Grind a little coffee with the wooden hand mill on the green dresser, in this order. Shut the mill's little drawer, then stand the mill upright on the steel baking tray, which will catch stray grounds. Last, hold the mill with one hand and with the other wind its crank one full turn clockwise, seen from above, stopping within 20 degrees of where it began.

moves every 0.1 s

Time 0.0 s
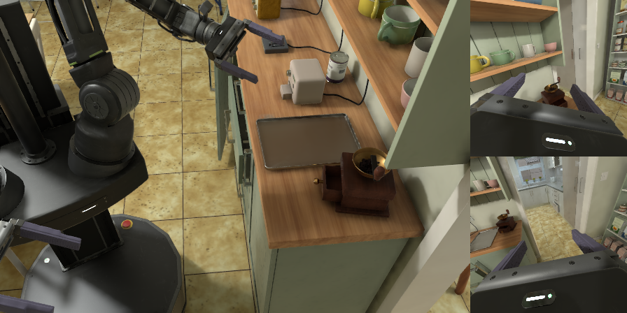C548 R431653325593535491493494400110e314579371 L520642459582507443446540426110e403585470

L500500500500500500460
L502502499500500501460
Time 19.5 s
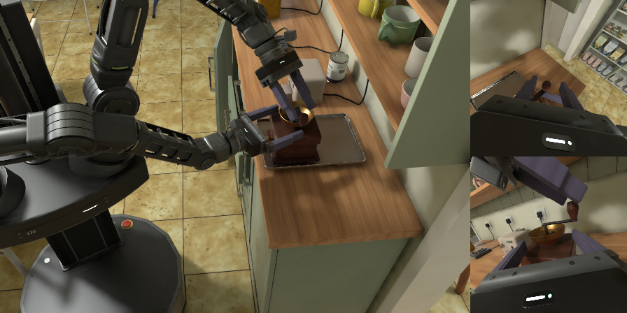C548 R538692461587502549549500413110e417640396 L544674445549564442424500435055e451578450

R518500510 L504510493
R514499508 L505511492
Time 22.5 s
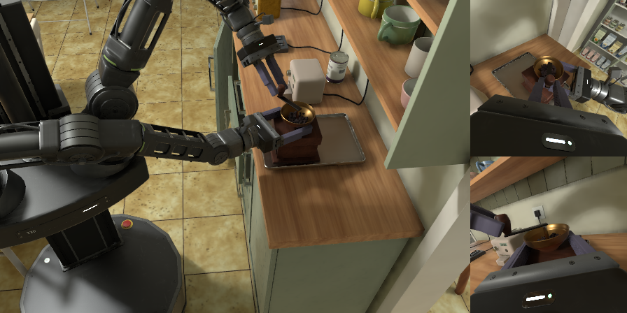C548 R546694465588503548548500412086e417652402 L533680477547564440422499437024e463586458

L535497511e519514504
L537498504e516512503
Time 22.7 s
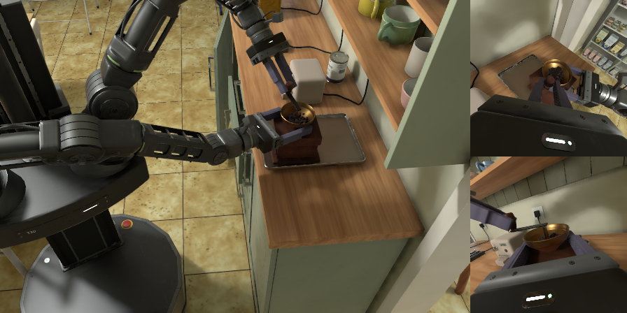C548 R546694465588503548548500412086e417653402 L538680479547565440422499437024e468589459

R495499500 L537498497
L536499490
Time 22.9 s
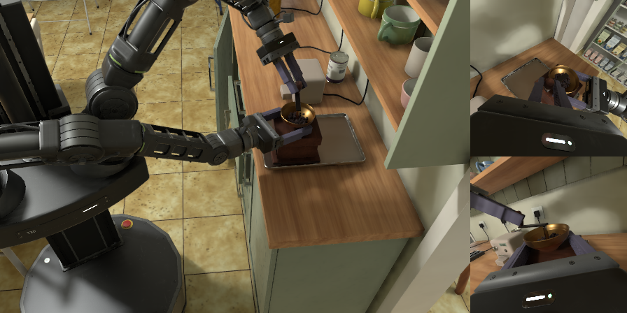C548 R546694464588503547547500412086e417653402 L547680478548565440422499437024e470591460

L535499482
L532499475
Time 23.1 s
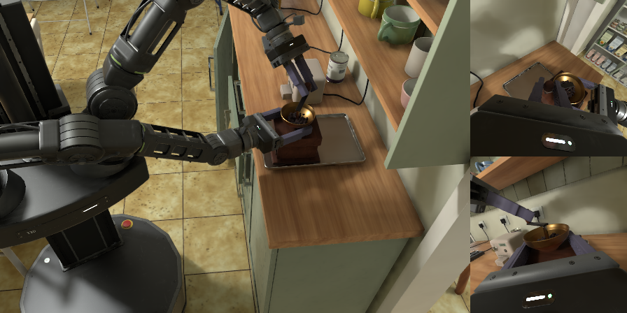C548 R546694464588503547547500412086e417652402 L554680475549565441423500436024e472593459

L527500469
L522500464
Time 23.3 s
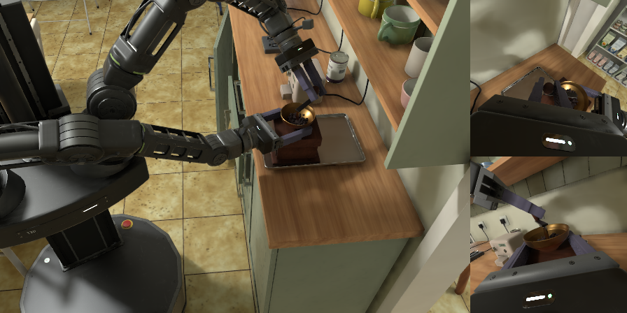C548 R546694463588503547547500412086e417652401 L559680469550565442424501435024e473592458

L515501460499500500500
L507502457
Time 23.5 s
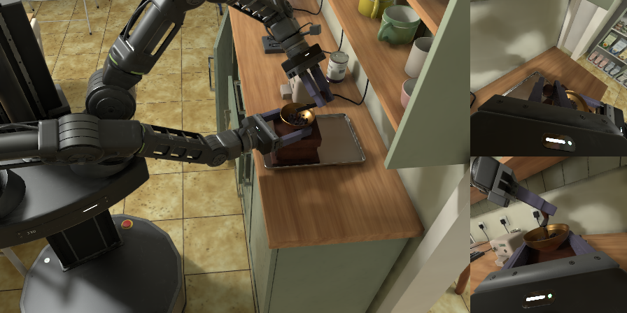C548 R545694463588502547547500412086e417651401 L563680462550565443424501435023e472591456

L497502456
L488503458
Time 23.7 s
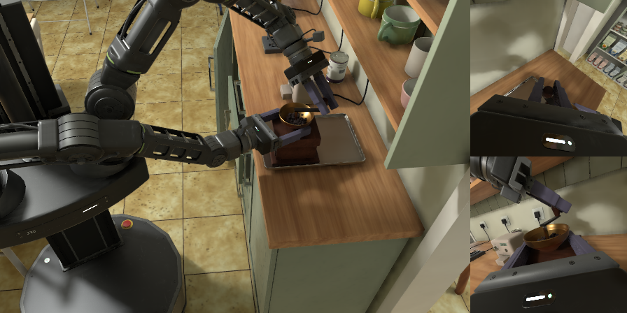C548 R544693463588501548548499412086e417651401 L563679454551564442424502435024e470589454

L480503463
L473504470
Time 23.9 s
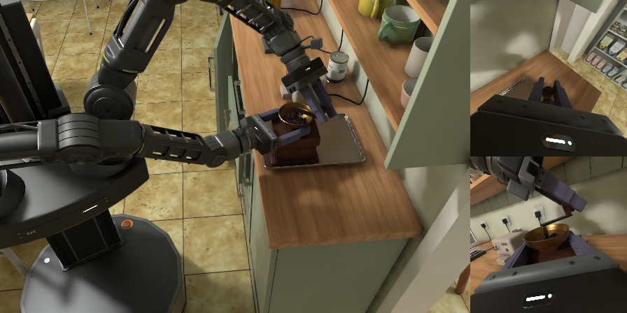C548 R544694464588502548548499412086e417651401 L560680446550564441423501436024e467587453

R501500503 L469503478
L468502485
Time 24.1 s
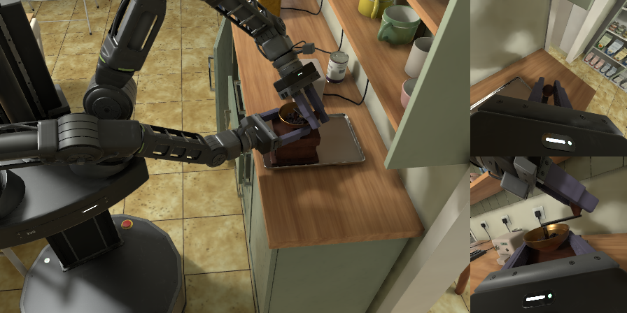C548 R544694464588502548548500412086e417651401 L555680443550564442423501436024e462584452

L470501491
L474500495
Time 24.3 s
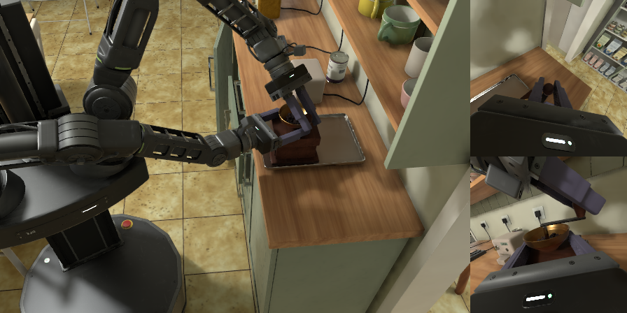C548 R544694464588503548548500412086e417651401 L549680441550564442424501435024e458582452

L481500498
L488500499
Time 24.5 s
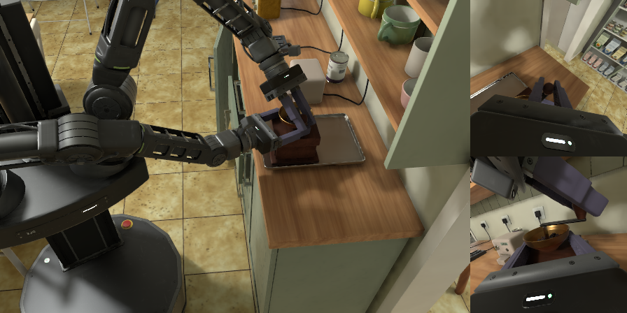C548 R544694464588502548548500412086e417651401 L546680441550564441423501436024e456581452

L492500499
hold
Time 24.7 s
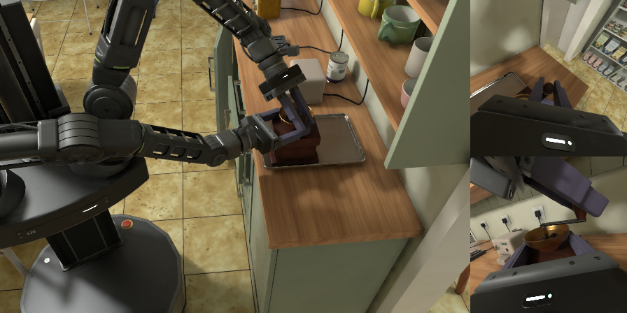C548 R545694464588503548548500412086e417651401 L546680441550564441423500436023e455580452

hold
hold
L497499499500499501537
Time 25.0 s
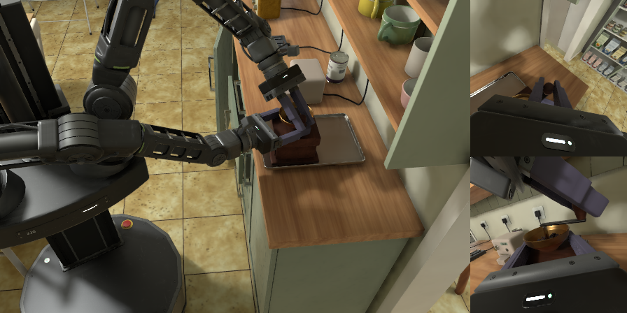C548 R545694464588503548548500412086e417651401 L546680441550564441423500436023e455580452

R499499502501499499524 L499499499
R499499502
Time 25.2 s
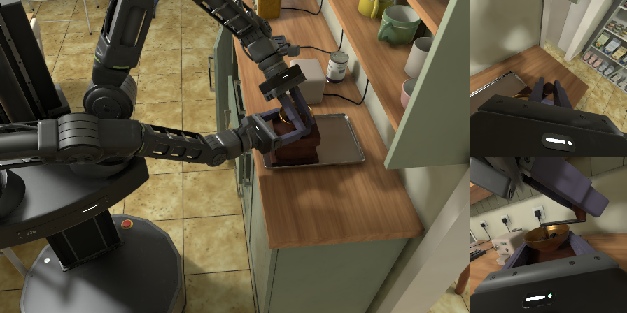C548 R545694464588503548548500412086e417651401 L546680441549564442424500435023e455580452

hold
hold
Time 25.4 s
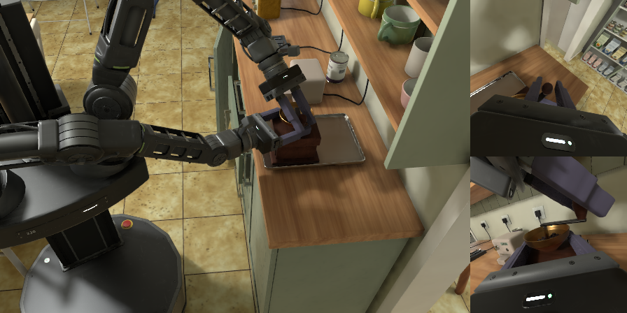C548 R545694465587503549549500413094e417652401 L546680441549564442424500435037e455580452

hold
hold
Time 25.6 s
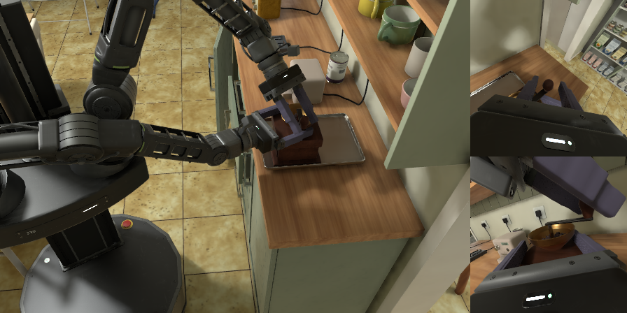C548 R545694465587503549549500413110e417652401 L546680441549564442424500435055e455580452

L499498500
L498494501
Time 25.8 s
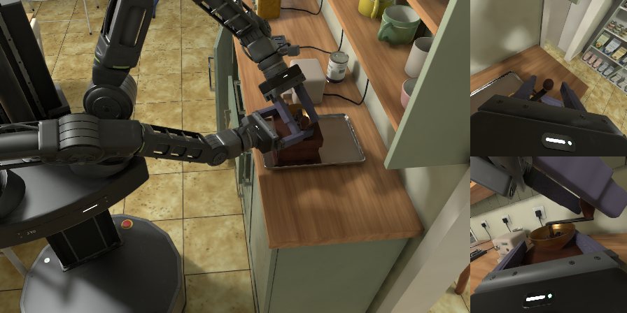C548 R545694465587503549549500413110e417652401 L546680441549564442424500435060e455580452

L496489504
R497496498 L492481508
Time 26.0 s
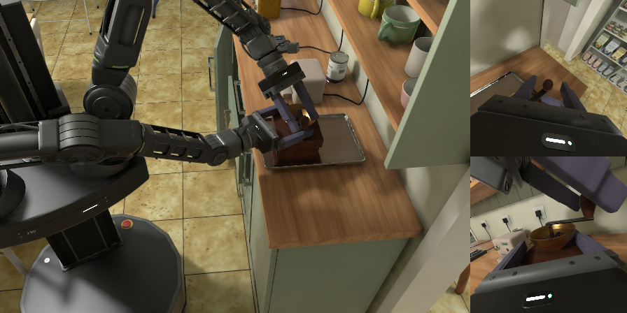C548 R545694465587503549549500413110e417652401 L545678442550564442424500435060e453579452

R494494496 L489472512
R487493492 L485464516502500501500
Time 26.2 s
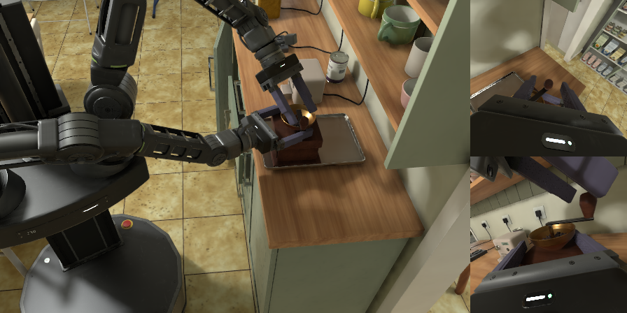C548 R544694464587503549549500413110e417650400 L543672444550564442424500435060e448578452

R480492489 L481460519504501503500
R474495485 L482463519506501505500
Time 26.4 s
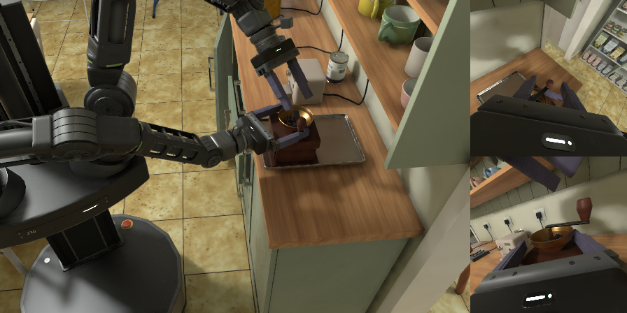C548 R540692462587502549549500413110e417643397 L539663448548567444424500435060e441576452

R473498481499500501500 L485472517506500506500
R476496474499500502500e496469481 L489481511505500504500
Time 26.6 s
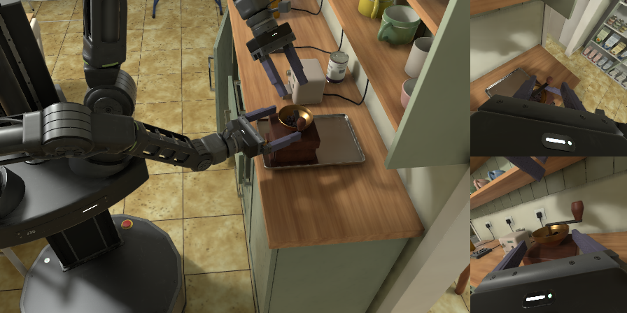C548 R534691457587502549549500413110e417636393 L536657453545572447424500435060e436575451

R479493469498499503500e494468480 L493488507503500503500
R483493470498499503500 L497494503
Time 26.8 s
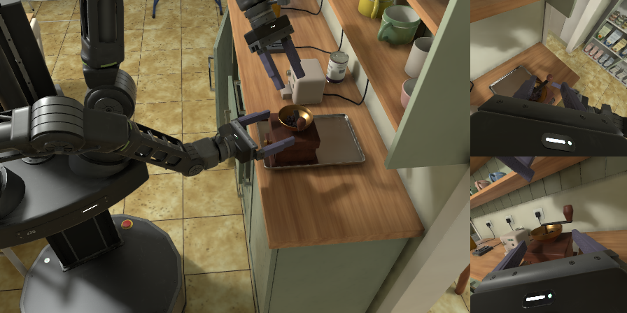C548 R529690451587505549549500413110e415629388 L534654454544574449424500435060e435575450

R487494476498500503500
R492496483
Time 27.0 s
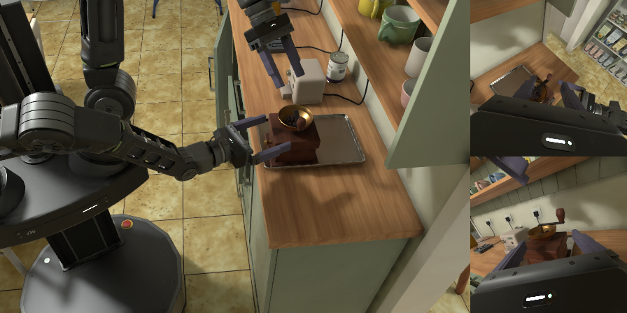C548 R527689445587507549549500413110e414624384 L534654454543574449424500435060e435575450

R495497490500500501500 L499499500
R497499495500500501500
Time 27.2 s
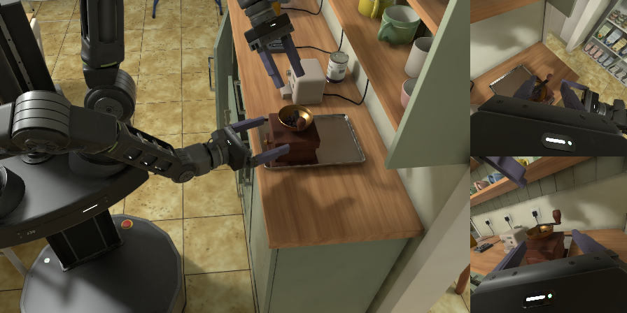C548 R526688443587508549549500413110e413622383 L534654454543574449424500435060e435575450

hold
R499499500
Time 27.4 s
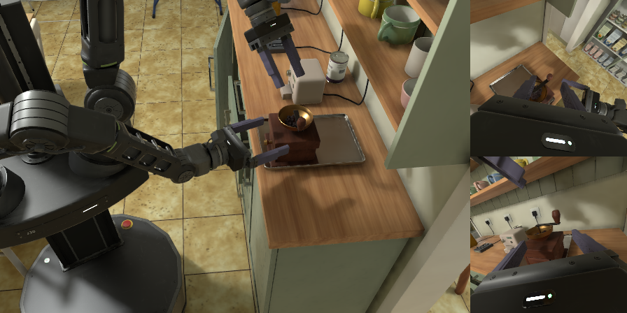C548 R526688442587509548549500413110e413622382 L534654455543574449424500435060e435575450

hold
hold
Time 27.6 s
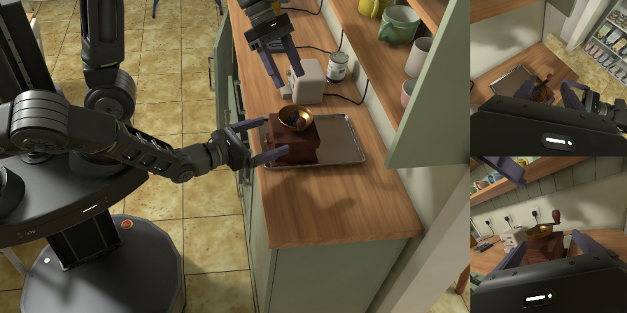C548 R526688442587509548549500413110e413622382 L534654454543574449424500435060e435575450

hold
hold
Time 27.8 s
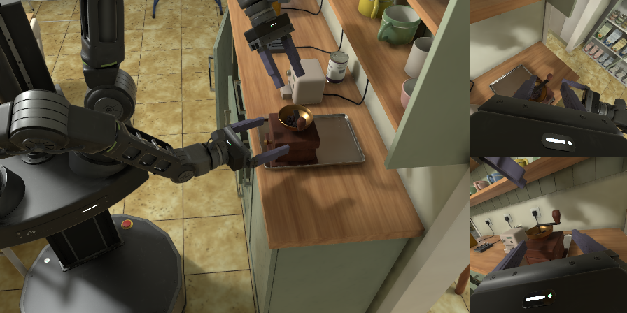C548 R526688442587509548549500413110e413622382 L534654454543574449424500435060e435575450

hold
hold
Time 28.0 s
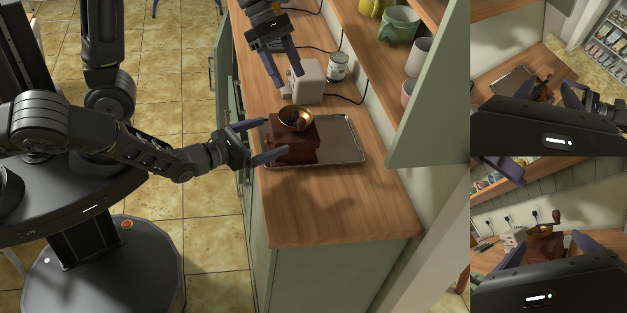C548 R526688442587509549549500413110e413622382 L534654454543574449424500435060e435575450

done
